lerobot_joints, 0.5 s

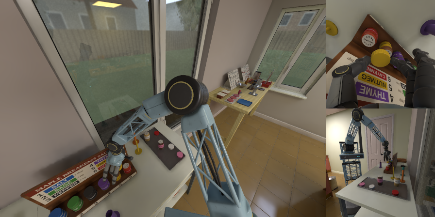R joints -30 40 40 111 -36 30 -88, 356 596 176, -2 22 -98, -100 2 2, 51, tips 0 -39 176, 30 95 177, 0 36 178, -30 94 176. Torso joints 705. Base. Camera 27 219 928, 81 14 -57, 17 -99 0
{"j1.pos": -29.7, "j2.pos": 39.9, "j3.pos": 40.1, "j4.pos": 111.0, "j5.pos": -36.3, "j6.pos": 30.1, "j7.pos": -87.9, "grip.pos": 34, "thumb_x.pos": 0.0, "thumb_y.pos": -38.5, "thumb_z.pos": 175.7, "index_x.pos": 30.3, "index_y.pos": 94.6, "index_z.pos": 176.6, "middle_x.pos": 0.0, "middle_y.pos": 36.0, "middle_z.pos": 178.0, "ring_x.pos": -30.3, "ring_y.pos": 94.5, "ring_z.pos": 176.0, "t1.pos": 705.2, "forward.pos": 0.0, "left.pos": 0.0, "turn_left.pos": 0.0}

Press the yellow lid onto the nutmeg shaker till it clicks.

{"j1.pos": -31.7, "j2.pos": 41.8, "j3.pos": 40.8, "j4.pos": 109.9, "j5.pos": -37.7, "j6.pos": 30.0, "j7.pos": -89.9, "grip.pos": 24, "thumb_x.pos": 0.0, "thumb_y.pos": -33.1, "thumb_z.pos": 175.0, "index_x.pos": 30.3, "index_y.pos": 94.5, "index_z.pos": 176.7, "middle_x.pos": 0.0, "middle_y.pos": 27.4, "middle_z.pos": 176.3, "ring_x.pos": -30.3, "ring_y.pos": 95.2, "ring_z.pos": 176.1, "t1.pos": 705.3, "forward.pos": 0.2, "left.pos": 0.0, "turn_left.pos": 0.0}
